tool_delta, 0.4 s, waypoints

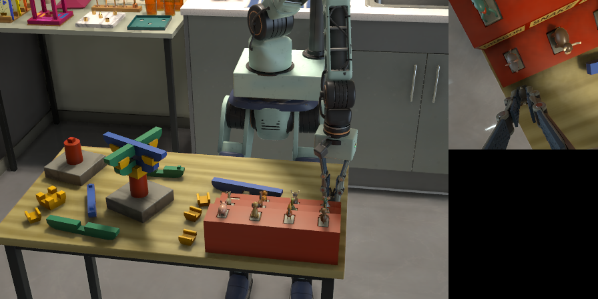R 248 898 1352, -1 100 0, -94 -1 34, 15. Base. Camera 927, -1 49 87, 100 3 0

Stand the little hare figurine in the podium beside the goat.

R504521466500500500485 B500500500
